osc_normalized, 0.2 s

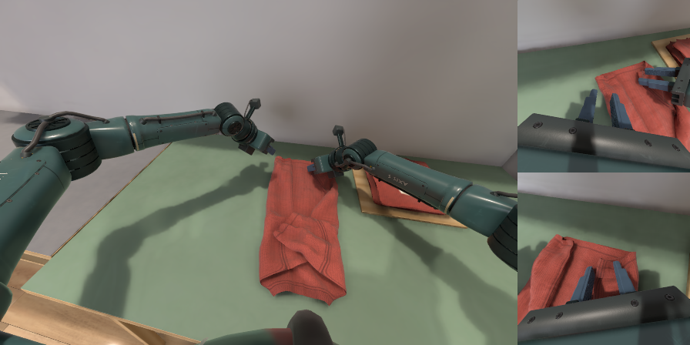R 702 -62 26, 61 37 -70, 51 -86 0, 35. L 672 101 94, 59 -37 -72, -53 -85 1, 25. Base. Head 11 39. Camera 113 17 457, 76 15 -63, 20 -98 0

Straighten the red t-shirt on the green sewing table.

[0.000, -0.001, -0.021, 0.000, 0.000, 0.000, 0.36, 0.000, 0.000, 0.000, 0.000, 0.000, 0.000, 0.55, 0.000, 0.000, 0.000, 0.000, 0.000]
